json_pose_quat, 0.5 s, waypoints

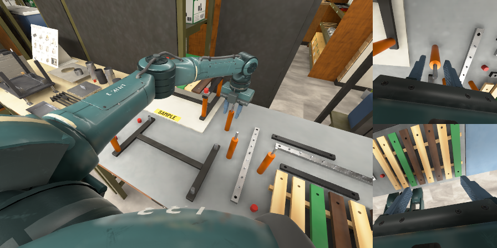R 329 -378 260, 0 0 -100, 0 -100 0, 110. L 615 115 104, 0 0 -100, -13 -99 0, 41. Base. Head 30 45. Camera 100 40 517, 62 35 -70, 49 -87 0
{"right": {"position": [0.329, -0.378, 0.260], "rotation": [0.000, 1.000, -0.001, 0.000], "gripper": 0.110}, "left": {"position": [0.615, 0.115, 0.104], "rotation": [0.000, -0.998, 0.067, 0.001], "gripper": 0.041}, "base": [0.000, 0.000, 0.000], "head": [0.517, 0.780]}

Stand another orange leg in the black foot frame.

{"left": {"position": [0.615, 0.115, 0.097], "rotation": [0.000, -0.998, 0.067, 0.000], "gripper": 0.001}}
